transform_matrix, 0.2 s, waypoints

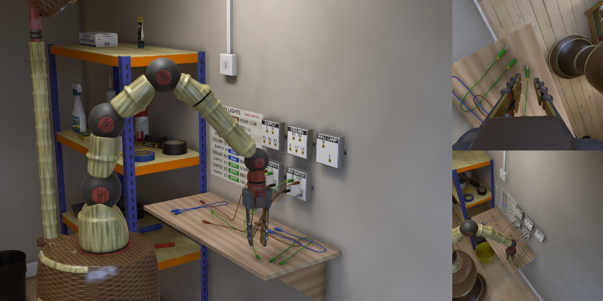R 379 -377 67, -2 -3 -100, -73 68 -1, 30. Base. Camera -1266 -1382 854, 80 55 -24, 57 -82 0
matrix: -0.682 -0.731 -0.016 0.379 -0.731 0.682 -0.028 -0.377 0.031 -0.007 -0.999 0.067; gripper: 0.030
base: 0.000 0.000 0.000

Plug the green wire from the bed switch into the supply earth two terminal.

matrix: -0.688 -0.725 -0.017 0.380 -0.725 0.688 -0.027 -0.377 0.031 -0.006 -1.000 0.052; gripper: 0.018
